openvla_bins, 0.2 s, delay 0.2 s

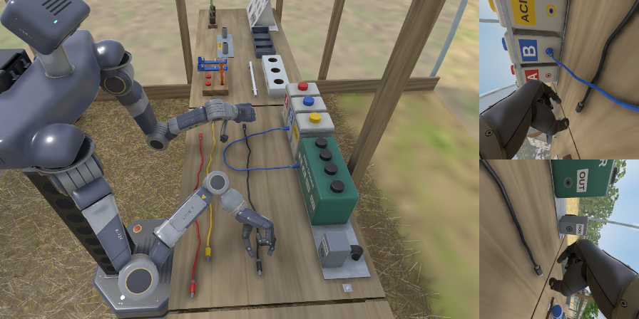R 61 265 832, 8 100 -2, 99 -8 7, 21, tips 15 21 124, 15 72 125, 6 43 74, -10 41 66, -21 39 60. L 22 -175 1253, -2 -5 100, -100 3 -2, 21, tips 15 -22 125, 15 -72 125, 7 -44 74, -10 -40 66, -21 -39 60. Base. Camera 845, 0 -69 -72

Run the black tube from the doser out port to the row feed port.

128 129 129 128 128 128 56 128 128 128 128 128 128 128 128 128 128 128 128 128 128 128 128 129 128 128 127 126 57 128 128 128 128 128 128 128 128 128 128 128 128 128 128 128 128 128 128
